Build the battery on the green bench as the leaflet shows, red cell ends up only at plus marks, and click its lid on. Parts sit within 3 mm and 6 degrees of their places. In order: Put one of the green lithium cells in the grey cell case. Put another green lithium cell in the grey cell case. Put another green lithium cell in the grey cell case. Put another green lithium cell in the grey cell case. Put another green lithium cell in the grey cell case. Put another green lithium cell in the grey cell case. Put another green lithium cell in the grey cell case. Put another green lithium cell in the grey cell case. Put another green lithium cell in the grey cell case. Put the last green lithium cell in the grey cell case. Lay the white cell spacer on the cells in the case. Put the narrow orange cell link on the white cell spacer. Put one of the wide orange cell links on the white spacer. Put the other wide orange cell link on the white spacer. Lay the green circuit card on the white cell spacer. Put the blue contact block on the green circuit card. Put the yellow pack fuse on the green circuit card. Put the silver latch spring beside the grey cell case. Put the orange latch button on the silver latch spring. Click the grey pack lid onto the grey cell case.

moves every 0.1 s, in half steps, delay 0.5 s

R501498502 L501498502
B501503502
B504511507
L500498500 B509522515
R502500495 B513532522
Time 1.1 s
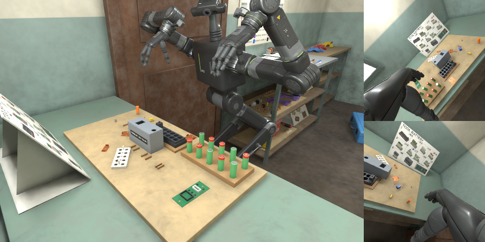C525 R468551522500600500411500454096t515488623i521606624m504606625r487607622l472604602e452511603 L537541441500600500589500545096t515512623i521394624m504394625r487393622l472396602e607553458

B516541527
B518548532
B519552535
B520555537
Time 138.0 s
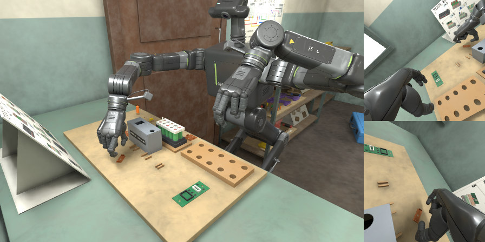C525 R446603411500600501484501401029t516517607i516578608m506543574r490540566l479539560e451551513 L530562391500600500574500567053t515488625i524419626m506419625r490460566l479461559e623539398

R499512501
R499528501
R501536501
R503530503
R501518504
hold
R500498503
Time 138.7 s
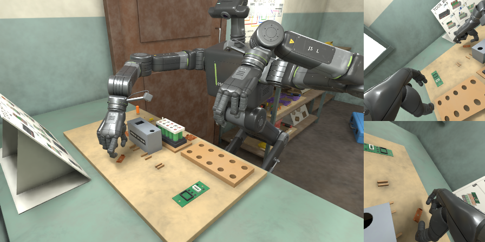C525 R446605411500600501484501401029t516517607i516578608m506543574r490540566l479539560e451552513 L530562391500600500574500567053t515488625i524419626m506419625r490460566l479461559e623539398

hold
hold
R500500503
R500502503
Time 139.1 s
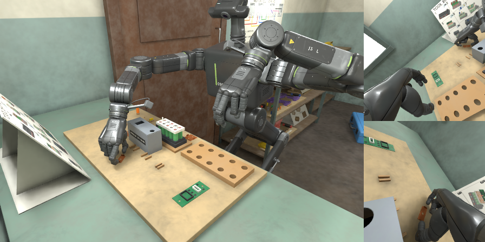C525 R446610411500600501484501401029t516517607i516578608m506543574r490540566l479539560e451555513 L530562391500600500574500567053t515488625i524419626m506419625r490460566l479461559e623539398

R500504503
R500504503
R501504501
R501502501
R500502503
R500504503
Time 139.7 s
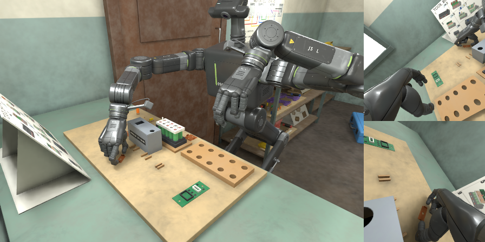C525 R446610411500600501484501401029t516517607i516578608m506543574r490540566l479539560e451555513 L530562391500600500574500567053t515488625i524419626m506419625r490460566l479461559e623539398

R500506503
R500496503
Ri499500501
hold
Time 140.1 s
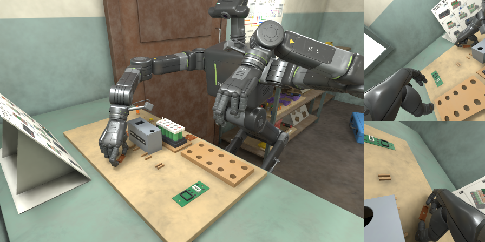C525 R446611411500600501484501401029t516517607i516578608m506543574r490540566l479539560e451556512 L530562391500600500574500567053t515488625i524419626m506419625r490460566l479461559e623539398

hold
hold
hold
R500494503
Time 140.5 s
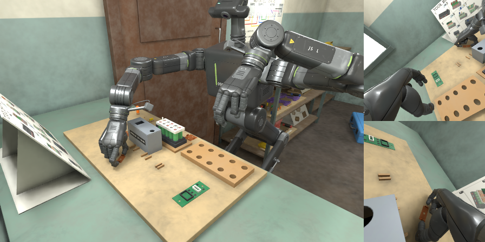C525 R446611411500600501484501401029t516517607i516578607m506543574r490540566l479539560e451556512 L530562391500600500574500567053t515488625i524419626m506419625r490460566l479461559e623539398

R500490503t500504500i500497500
Rt501506500i501495500
Ri501495500
Ri501495500
Ri500495500
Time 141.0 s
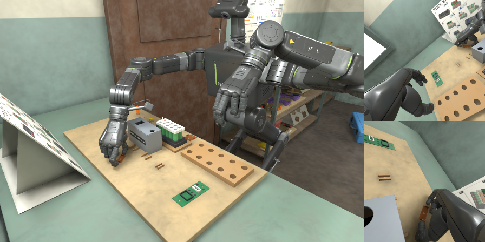C525 R446611411500600501484501401029t516517607i516577608m506543574r490540566l479539560e451556512 L530562391500600500574500567053t515488625i524419626m506419625r490460566l479461559e623539398

Ri501495500
Rt499498499i500498499
Rt500502498i501497498m500500498r500500498l500500498
Rt500506498i501495498m500500497r500500497l501500497
